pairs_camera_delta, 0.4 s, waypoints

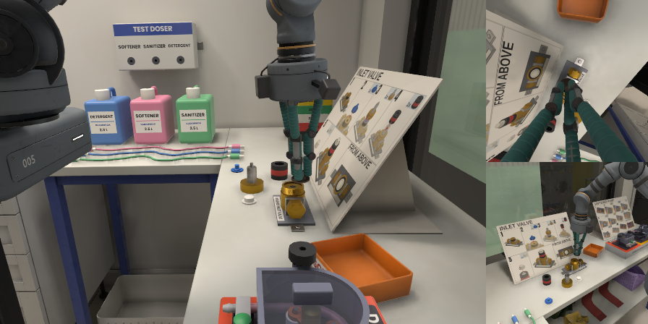R 108 16 624, 9 94 34, -39 35 -85, 12. Camera 311, -2 -95 -32

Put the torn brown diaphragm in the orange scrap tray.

position x=+40 y=+48 z=-135 rotation rx=+8.0 ry=+19.8 rz=-10.8 grip=-2
